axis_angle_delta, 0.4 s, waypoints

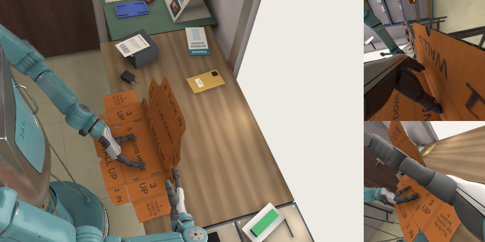R 419 -174 870, -70 66 -26, 71 63 -30, 96, tips 122 2 32, 27 144 97, 4 152 103. L 403 -4 814, 83 -3 -56, 0 100 -5, 96, tips 14 11 123, 21 -101 125, 4 -107 125. Base. Camera 330 -554 1883, 21 49 -84, 95 -29 6

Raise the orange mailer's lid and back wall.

right position: -0.4 -5.5 0.0; rotation: -0.95 -0.30 -0.04 8.8; thumb: -0.1 -0.2 -0.1; index: 0.0 0.0 0.0; middle: 0.0 0.2 -0.2
left position: 0.0 0.5 -1.3; rotation: 0.07 0.81 0.59 1.3; gripper: 8.5; thumb: 2.0 -0.6 0.1; index: 0.3 1.1 0.2; middle: 0.0 0.0 0.0
base: 0.0 0.0 0.0
